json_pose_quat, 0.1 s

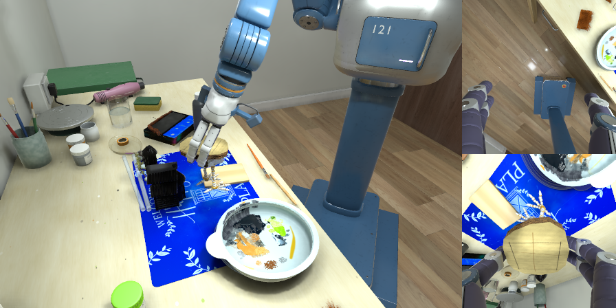R 580 -318 164, 5 -34 -94, 99 14 1, 77, tips 0 -52 146, 12 41 146, -12 44 147. L 547 225 362, 0 0 -100, 0 -100 0, 126, tips 0 75 145, 12 -74 147, -12 -74 147. Camera 1050 -40 521, -75 -35 -56, -42 91 1
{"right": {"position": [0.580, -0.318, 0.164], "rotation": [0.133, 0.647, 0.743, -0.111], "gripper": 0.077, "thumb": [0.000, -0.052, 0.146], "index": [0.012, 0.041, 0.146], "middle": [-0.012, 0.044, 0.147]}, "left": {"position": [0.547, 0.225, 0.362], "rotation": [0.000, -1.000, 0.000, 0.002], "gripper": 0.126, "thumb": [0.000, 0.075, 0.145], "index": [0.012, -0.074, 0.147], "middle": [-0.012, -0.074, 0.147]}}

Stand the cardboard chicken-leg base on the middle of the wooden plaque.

{"right": {"position": [0.528, -0.325, 0.164], "rotation": [0.125, 0.691, 0.702, -0.119], "gripper": 0.062, "thumb": [0.000, -0.042, 0.146], "index": [0.012, 0.036, 0.146], "middle": [-0.012, 0.034, 0.146]}, "left": {"rotation": [0.000, -1.000, 0.000, 0.001]}}
